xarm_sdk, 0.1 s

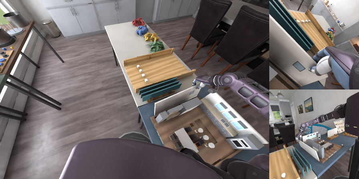R 516 -333 132, 3 -12 -99, 81 58 -5, 4, tips 13 30 104, 20 46 105, 5 46 105, -9 36 47, -18 35 43. Base. Head 10 58. Camera 119 9 628, 52 9 -85, 17 -98 0
arm.set_servo_cartesian([516.5, -333.3, 132.0, -177.2, 6.3, 125.9])
arm.set_gripper_position(43)
arm.move_thumb(12.5, 29.7, 104.4)
arm.move_index(19.7, 46.5, 104.8)
arm.move_middle(4.9, 46.1, 104.8)
arm.move_ring(-8.7, 36.1, 47.3)
arm.move_little(-18.5, 35.2, 42.9)
base.move(0.0, 0.0, 0.0)
head.move(10.0, 58.0)

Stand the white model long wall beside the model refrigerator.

arm.set_servo_cartesian([508.4, -338.4, 133.6, -180.5, 5.9, 126.4])
arm.set_gripper_position(0)
arm.move_thumb(14.0, 44.2, 99.4)
arm.move_index(18.9, 42.2, 103.4)
arm.move_middle(4.6, 39.4, 101.6)
arm.move_ring(-8.7, 35.8, 47.8)
arm.move_little(-18.2, 35.1, 43.4)
head.move(9.9, 58.0)
